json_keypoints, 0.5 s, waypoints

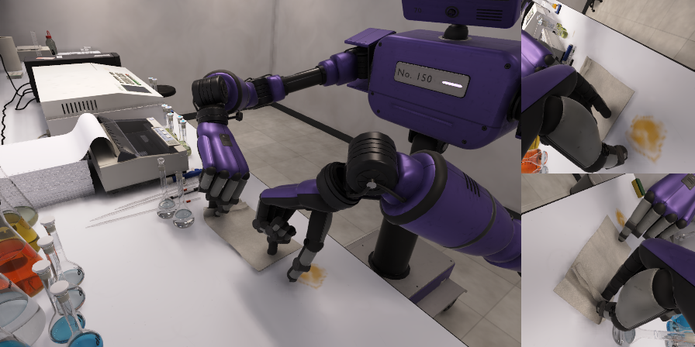R 927 -99 28, 34 -3 -94, -7 100 -6, 0, tips 27 72 215, 29 97 217, 11 79 110, -18 75 98, -39 73 89. L 883 172 31, 36 4 -93, 13 99 9, 44, tips 26 -33 218, 27 -130 219, 11 -76 130, -17 -70 115, -37 -68 104. Camera 1256 593 583, -50 -71 -50, -83 56 4
{"right": {"points": [886.2, -94.9, 140.6, 927.4, -108.9, 28.3, 926.0, -89.0, 27.1], "thumb": [27.3, 71.8, 214.9], "index": [28.6, 97.0, 217.2], "middle": [11.3, 78.6, 109.7], "ring": [-17.6, 75.5, 98.0], "little": [-39.0, 72.9, 88.7]}, "left": {"points": [840.7, 166.7, 143.1, 887.4, 203.4, 34.0, 879.3, 140.0, 28.1], "thumb": [26.1, -32.9, 218.0], "index": [26.6, -130.3, 219.1], "middle": [11.2, -76.3, 130.0], "ring": [-17.1, -70.0, 115.3], "little": [-37.4, -68.2, 103.9]}}

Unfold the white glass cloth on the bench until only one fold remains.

{"right": {"points": [886.7, -105.4, 139.9, 928.6, -117.0, 27.6, 927.1, -97.1, 26.7], "thumb": [26.2, 59.7, 216.9], "index": [27.5, 105.1, 219.2], "middle": [11.3, 74.3, 124.2], "ring": [-17.5, 72.2, 107.6], "little": [-38.0, 70.7, 99.2]}, "left": {"points": [841.5, 166.1, 141.9, 888.1, 203.8, 33.1, 880.0, 140.4, 26.6], "thumb": [26.2, -33.0, 218.0], "index": [25.6, -130.4, 220.1], "middle": [11.1, -76.3, 130.1], "ring": [-17.3, -70.2, 114.8], "little": [-37.1, -68.2, 104.0]}}
